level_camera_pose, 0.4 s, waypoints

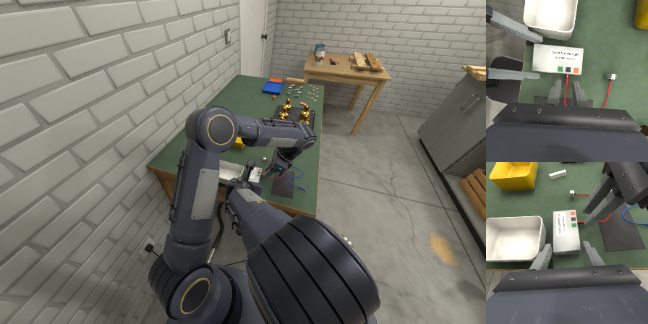R 31 554 420, 21 68 70, 96 -1 -28, 61. L 101 545 472, -39 91 11, 27 0 96, 22. Camera 1464, 0 72 70, 100 0 0
R508639355521568570596499472061 L525636368461591511527500596022

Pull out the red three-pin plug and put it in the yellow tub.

R509641357519568570596500473021 L523641369461591511526500596022
